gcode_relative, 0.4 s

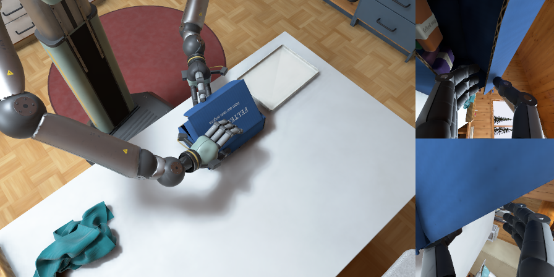R 662 -51 920, 16 89 -42, -9 44 89, 70, tips 0 -45 145, 23 42 147, 0 42 146, -23 43 146. L 530 -7 950, 72 -70 3, -2 1 100, 24, tips 0 24 144, 23 -19 147, 0 -18 146, -23 -18 146. Base. Camera 941 -458 1841, -32 36 -88, 79 61 -4

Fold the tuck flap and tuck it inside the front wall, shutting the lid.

T1 G91 G1 X0.0 Y0.0 Z0.0 A0.0 B0.0 C0.0 S69.8
T1 M100 (thumb) 0.0 1.0 -0.3
T2 G91 G1 X-4.2 Y0.2 Z-1.2 A5.3 B13.5 C4.4 S29.0
T2 M100 (thumb) 0.0 0.9 0.7
T2 M100 (index) 0.0 0.3 1.0
